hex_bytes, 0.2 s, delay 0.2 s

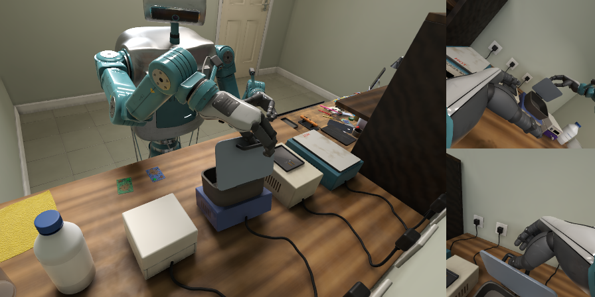R 114 284 395, 61 78 11, 55 -33 -77, 27, tips 13 20 126, 21 62 125, 4 62 125. L 147 383 724, -60 -1 -80, -80 4 59, 96, tips 15 12 123, 21 -106 124, 4 -106 125. Camera 1433, 7 61 79, 99 -12 0

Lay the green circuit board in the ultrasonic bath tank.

81466775E80F6B56DD9E77C47E28118007EC8018007E5800800800800800800800000800800800800800800800800800
